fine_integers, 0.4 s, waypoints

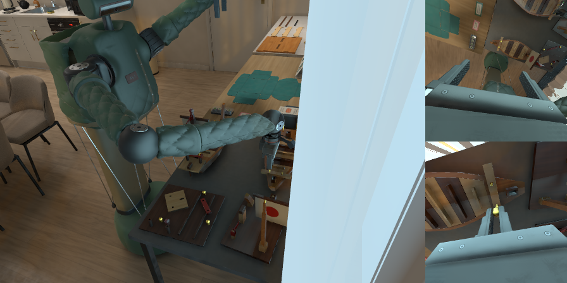R 842 -133 111, 0 -1 -100, 3 -100 1, 14. L 524 198 624, 0 0 -100, 14 -99 0, 110. Camera 1043 -1044 907, -36 73 -58, 92 39 -8
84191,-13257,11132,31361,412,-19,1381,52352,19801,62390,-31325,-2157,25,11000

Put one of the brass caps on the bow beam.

84125,-13323,10898,31361,402,36,0,52352,19823,62250,-31332,-2142,-60,11000
